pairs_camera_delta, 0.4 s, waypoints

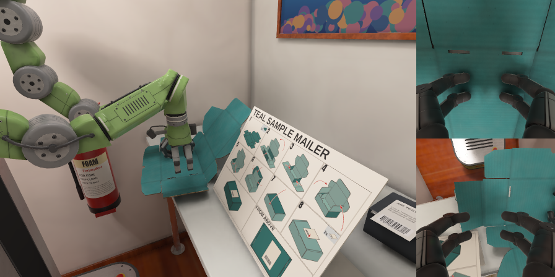R -81 82 761, 5 87 49, -21 -48 85, 49, tips 18 -32 131, 18 33 132, -18 33 132, -18 -32 132. L -125 72 1026, 7 90 42, 98 -15 16, 49, tips 19 32 132, 18 -33 131, -18 -33 131, -18 33 132. Base. Camera 490, -7 -91 -42

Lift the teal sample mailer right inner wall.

R: position x=+4 y=-4 z=+17 rotation rx=-0.5 ry=+0.1 rz=-0.1 grip=+1 thumb thumb_x=+0 thumb_y=+0 thumb_z=+0 index index_x=+0 index_y=+0 index_z=-1 middle middle_x=+0 middle_y=+0 middle_z=+0 ring ring_x=+0 ring_y=+0 ring_z=+0 | L: position x=-14 y=-14 z=-11 rotation rx=+0.2 ry=+0.7 rz=-1.5 grip=+4 thumb thumb_x=+0 thumb_y=+0 thumb_z=+0 index index_x=+0 index_y=-4 index_z=+4 middle middle_x=+0 middle_y=-4 middle_z=+4 ring ring_x=+0 ring_y=+6 ring_z=+3 | base forward=+0 left=+0 turn_left=+0.0
